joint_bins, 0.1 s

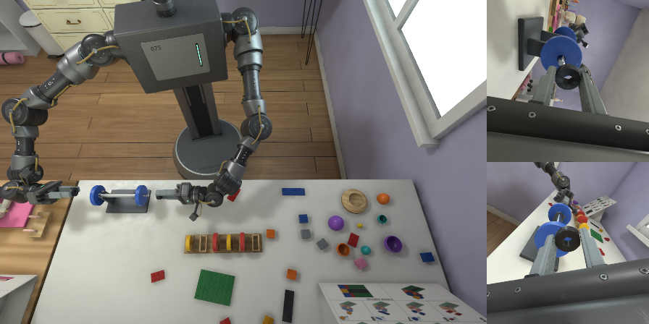R joints 36 69 -69 60 32 91 -137, 475 -492 873, 22 98 0, 69 -15 71, 35. L joints 59 1 -74 49 -34 48 -54, 545 -176 837, -22 -98 0, 0 0 100, 34. Torso joints 644. Base. Camera 899 93 1692, -44 7 -90, 21 98 -2

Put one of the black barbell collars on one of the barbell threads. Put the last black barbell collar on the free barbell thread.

124 124 132 121 127 132 126 0 128 128 128 128 128 128 128 56 128 128 128 128
